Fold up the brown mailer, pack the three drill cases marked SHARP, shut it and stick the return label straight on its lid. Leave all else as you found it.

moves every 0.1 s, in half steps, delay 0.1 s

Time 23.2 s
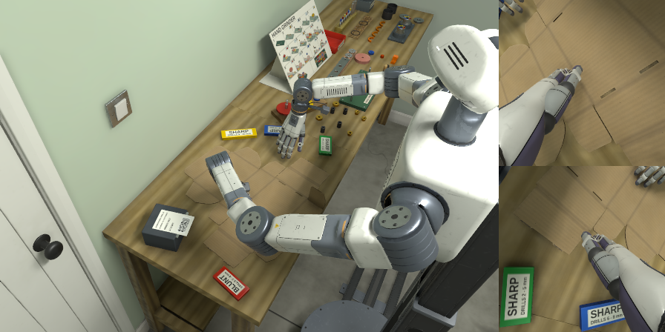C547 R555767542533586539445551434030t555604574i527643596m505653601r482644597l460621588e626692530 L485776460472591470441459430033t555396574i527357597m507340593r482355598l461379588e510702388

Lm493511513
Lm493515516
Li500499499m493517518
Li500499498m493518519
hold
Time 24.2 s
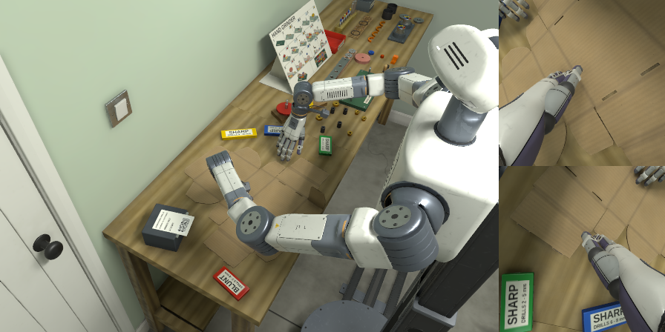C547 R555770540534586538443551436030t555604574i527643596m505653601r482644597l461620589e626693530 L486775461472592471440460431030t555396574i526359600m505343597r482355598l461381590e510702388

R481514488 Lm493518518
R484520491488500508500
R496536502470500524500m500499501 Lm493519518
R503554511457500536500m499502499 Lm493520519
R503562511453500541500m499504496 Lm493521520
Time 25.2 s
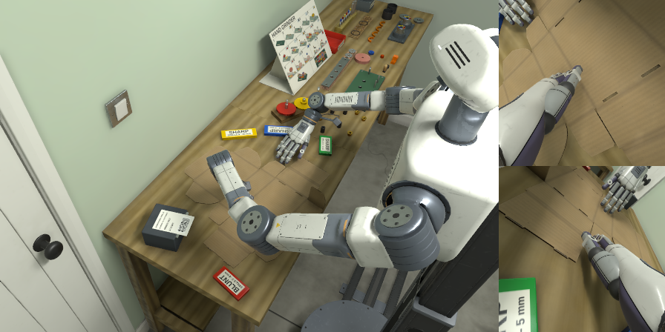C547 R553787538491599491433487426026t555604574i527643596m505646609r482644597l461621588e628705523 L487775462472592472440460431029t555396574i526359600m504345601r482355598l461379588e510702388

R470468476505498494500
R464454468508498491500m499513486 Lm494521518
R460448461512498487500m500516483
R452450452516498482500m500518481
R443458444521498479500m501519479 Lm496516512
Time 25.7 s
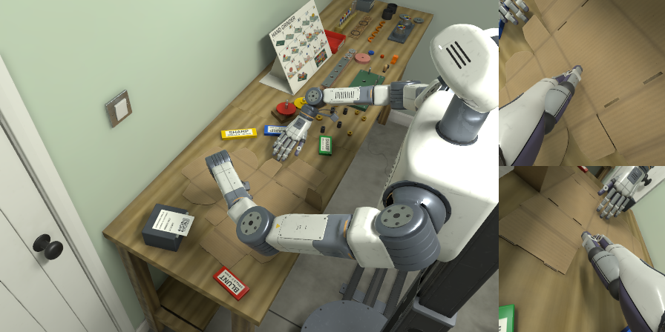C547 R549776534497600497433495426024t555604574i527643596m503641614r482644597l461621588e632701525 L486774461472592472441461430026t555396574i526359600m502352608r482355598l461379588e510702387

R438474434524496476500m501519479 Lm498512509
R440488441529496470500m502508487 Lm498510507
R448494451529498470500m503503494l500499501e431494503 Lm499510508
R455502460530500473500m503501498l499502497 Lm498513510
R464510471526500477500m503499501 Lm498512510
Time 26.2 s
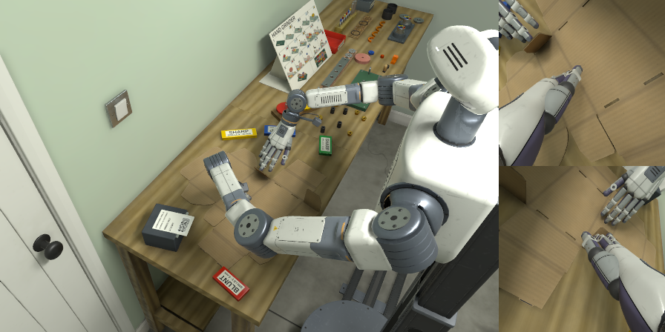C547 R537770519516597518435524428035t555604574i527643596m504665585r482644597l461620589e622698527 L485774461473592473441462429026t555396574i526359600m503351607r482355598l461379588e509702387

R470520476519500482500m502498503 Lm499510508
R477526487509500490500m501498503 Lm499508507
R484528494m500498504 Lm499507506
R501500511m500497505 Lm499506506
R520460531m499497505l500502497 Lm499506506l500501500
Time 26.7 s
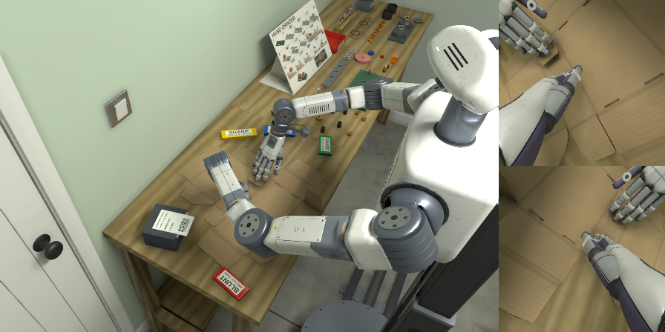C547 R532773514526592529439539431033t555604574i527643596m506661593r482644597l460621588e610700524 L485774461473592473441462429026t555396574i526359600m503351606r482355598l461379588e509702387

R538438553m499496506 Lm499505506
R551446569m499497504 Lm499505505
R549466565496506496500m499498503 L513520504l499496495
R538480550487520491500m499498502 L524492516m499507507
R520484529478534486500m500498502 L533472511m501504505e495480517
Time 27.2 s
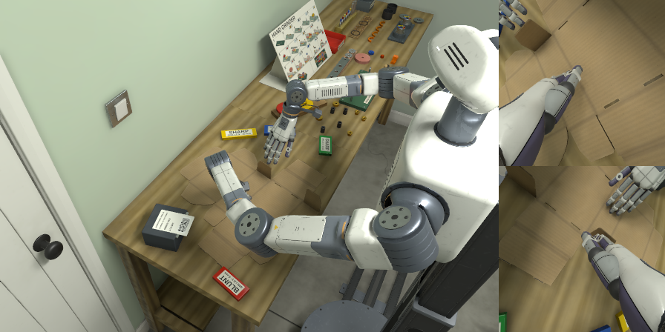C547 R543760526528592527437538432031t555604574i527643596m505656599r482644597l461621588e621693530 L486774461472591470442460429026t555396574i526359600m502351607r482355598l461381590e509702387

R506482511472542483500 L542460489m502503503
R500476494469548483500m500499501 L552464460m502496496
R496474483468550482500 L569484438495502503500m501493492
R486484474465546482500 L581500430m501492491
R471504461459542485500 L582506432497502500500
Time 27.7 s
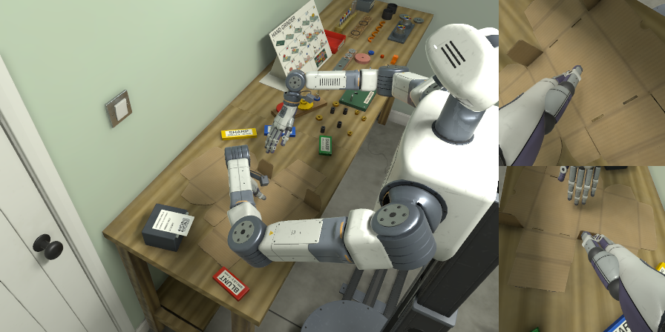C547 R545755526544589488419533452030t555604574i527643596m504654602r482644597l461621588e621692530 L499767454468588464443452434027t555396574i526359600m504350606r482355598l461379588e506701380

R459520453454540488500 L574514440499502499500
R455522452451540489500e462534477 L565526445
R453518453454538488500 L538546454
R452516455454538488500 L506568463
R449516458454538488500 L486560477500500500500
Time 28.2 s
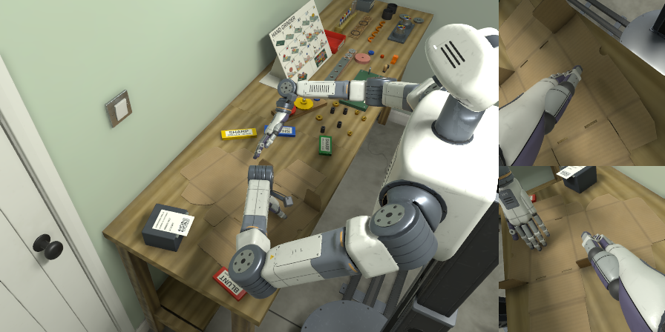C547 R534758512540569440409527470030t555604574i527643596m504653602r482644597l461621588e612699525 L514773440468588465442452434029t555396574i526359600m504345600r482355598l461379588e507708364

R447518463453538490500 L492552482m499502502
R446518473453538490500 Lm500505506
R446520479454538488500 Lm500506509
R460524478463532491500 Li501498498m500507511
R486530474476522494500 Lm500508512
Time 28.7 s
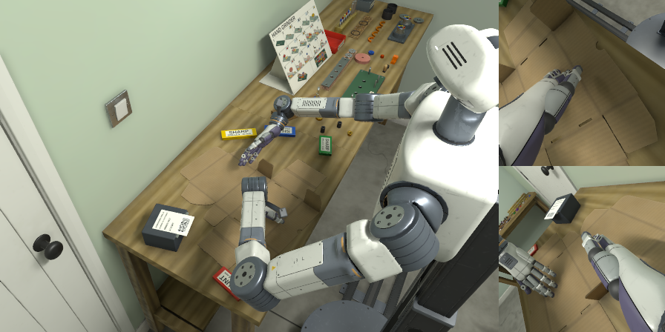C547 R520760502519535408404528490030t555604574i527643596m504653602r482644597l461621588e603709516 L512776439472592472440460431033t555396574i526357598m505340592r482355597l461379588e508710358

R503528481487512496500 Li501498497m500509512
R504516496 Li501499497m500513516
Li501499497m500514517
Li501498496
Li501498496m500514516
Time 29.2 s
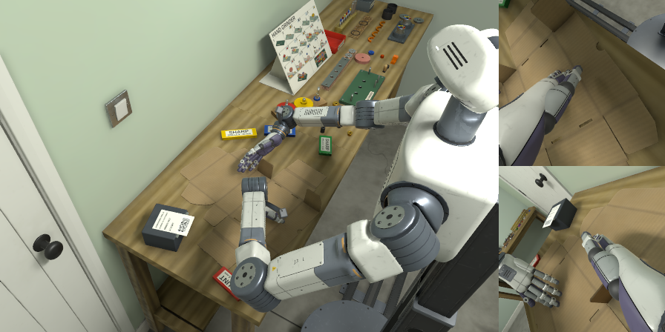C547 R520763498513527404404529495030t555604574i527643596m504653602r482644597l461621588e603713512 L512776439472592472440461430032t555396574i527357598m504341594r482355598l461379588e508710358

R499504499 Li501498495m500515517
R499504480l500499501 Li501497494m500516517
R504506463500500503500l499502497 Li501497494m500516517
R516506464505500515500 Li499500500m500516517
R532508467510500528500e569516500 Lm500519519
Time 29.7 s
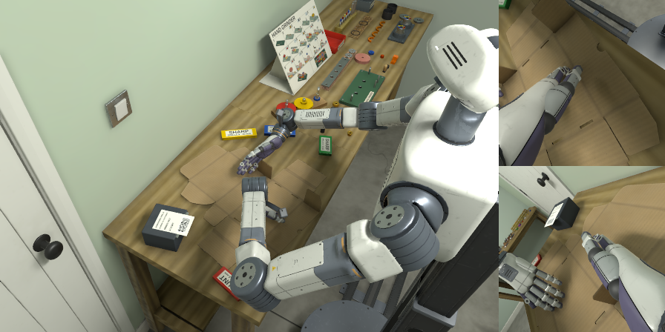C547 R520763493512528405404526496030t555604574i527643596m504653602r482644597l461622587e606714512 L512776439472592473440461430033t555396574i528354592m505342596r482355598l460379588e508710358

R542508468512498538500l499501498 Li499502504m499519520
R544506469512496540500 Lm497520521l500501500
R542506471511496539500l499501498 Lm496521521
R539508471508494536500l499500498 Lm495520520
R539512471506492535500 Lm494521521l499496495
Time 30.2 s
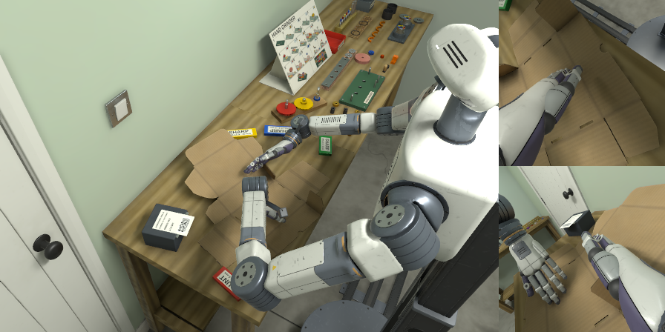C547 R529763488501543410400493495030t555604574i527643596m504653602r482644597l460624584e622718510 L513776439473592473439462431032t555396574i527356596m508343597r482355598l461382591e508710358

R542516471506490532500l499499499 Lm494522521
R545522470506488529500l500497502 Lm493523521
R533522478502488518500l499499499 Lm493524522
R488510505490500481500l499498501 Lm493524522
R440496535478512443500l497500497
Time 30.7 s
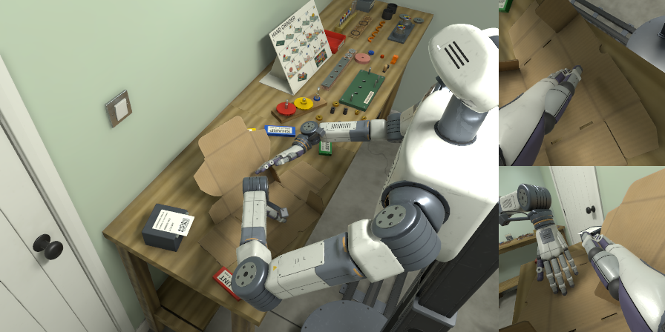C547 R536764483496550414406468485030t555604574i527643596m504653602r482644597l462624584e631722506 L514776439473592473439462431031t555396574i527356596m506344598r482355598l461380588e508710358

R414492555473516425500l497499499e409466536 Lm494525522
R415482556476512431500l498500496
R455452532491506459500l500501499 Lm494526523
R503434503506496487500l501501500
R530458497527480500500r500500501l501501500 Lm493527524
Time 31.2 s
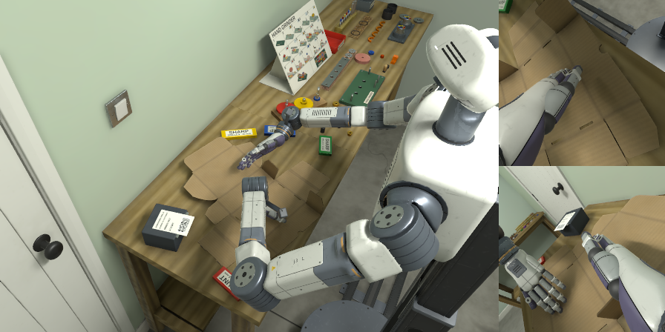C547 R522757492509536407401513495030t555604574i527643596m504653602r482644597l459624582e614715513 L513776439473593474438462431031t555396574i527356596m506344598r482355598l461379588e508710358

R530494505543466503500l501498503 Lm493528524
R521514513551460503500 Lm494528524
R515518513554458503500
R516514512552458501500l500500501
R518510510554460503500 L490526494m494527522
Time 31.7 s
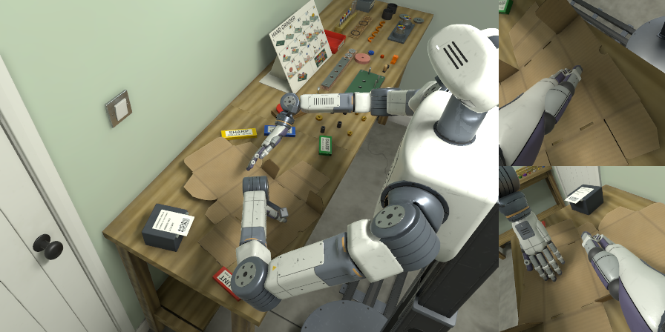C547 R530756493532569435406517471030t555604574i527643596m504653602r482645598l460622585e616706521 L514776439473593474438462431031t555396574i527356596m505345600r482355598l460379588e508710358

R516508509554460503500e486464522 L502498504
R515506508552460501500 L502470510m494527522
R513504504551460503500 L475454489m496525519
R517504493551460503500 L447450458485498511500m498518511
R534506468543462503500 L422456428m504490493
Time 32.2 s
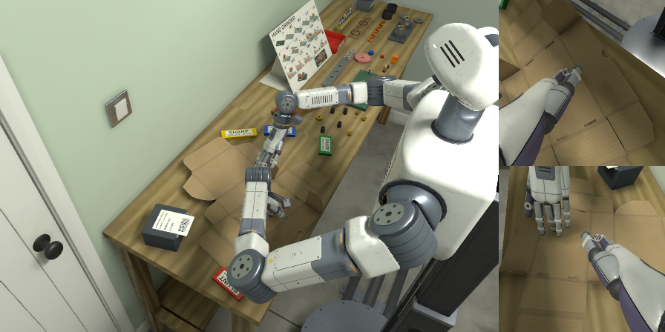C547 R536758497545588487419534452030t555604574i527643596m504653602r482644598l460623585e613698526 L512769438469589466441454434017t555396574i527356596m499372622r482355598l460379588e506708361

R552514445533464505500 L411470413m505479485
R567524428524466506500 L411482405496502502500m505480485e478460419
R571528421522466506500 L424490402496502502500m503488490
R573530415519466506500 L452500388497500503500m501492492
R573532415517470505500 L486510375497500503500
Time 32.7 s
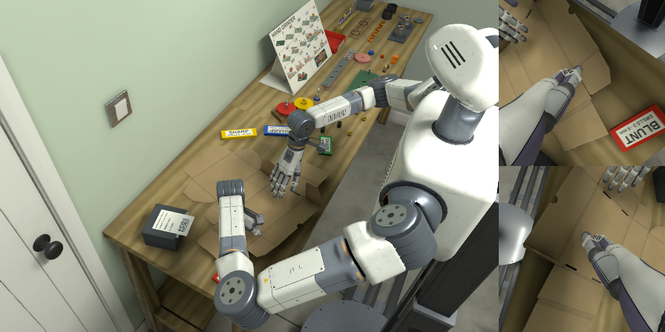C547 R550763483538589525434545440030t555604574i527643596m504653602r482644598l460623585e616699526 L491762416466587463442450436028t555396574i527356596m504350606r482355598l460379588e500699343

R567542425511480502500 L508522376
R559554443506488502500 L512528396
R541566481 L509522441499500501500
R529570510 L503510481
R518554522
